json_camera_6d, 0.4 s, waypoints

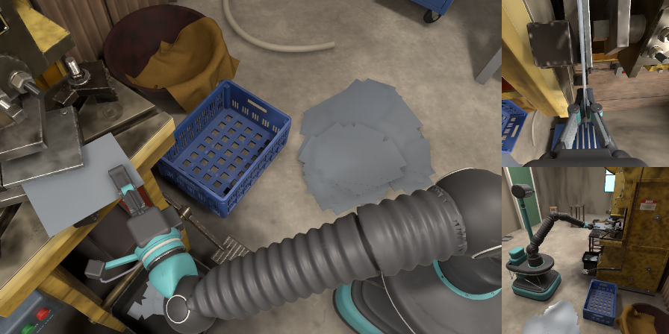R -210 16 644, -55 -76 34, 8 -46 -89, 1. Camera 1332, 4 -46 -89
{"arm": {"position": [-0.210, 0.016, 0.644], "rotation": [-0.833, 0.456, -0.312, 0.082, -0.456, -0.886], "gripper": 0.001}}

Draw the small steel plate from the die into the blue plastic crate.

{"arm": {"position": [-0.209, 0.023, 0.640], "rotation": [-0.838, 0.450, -0.308, 0.081, -0.455, -0.887], "gripper": 0.000}}
